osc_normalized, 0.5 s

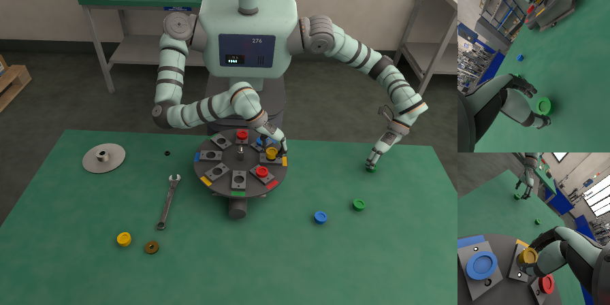R 425 97 126, 0 0 -100, 34 94 0, 29, tips 13 17 104, 18 58 105, 4 59 105. L 365 444 43, -1 0 -100, -77 64 0, 51, tips 12 -7 105, 18 -71 106, 4 -71 105. Base. Camera 1142 18 822, -71 -6 -70, -7 100 -1

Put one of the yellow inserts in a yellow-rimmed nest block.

[0.000, -0.016, -0.005, 0.000, 0.000, 0.000, 0.66, 0.009, 0.005, 0.001, 0.000, 0.000, 0.000, 0.000, 0.000, 0.000, 0.002, -0.012, 0.001, 0.000, 0.000, 0.000, -0.27, 0.000, 0.000, 0.000, 0.000, 0.000, 0.000, 0.000, 0.000, 0.000, 0.000, 0.000, 0.000]
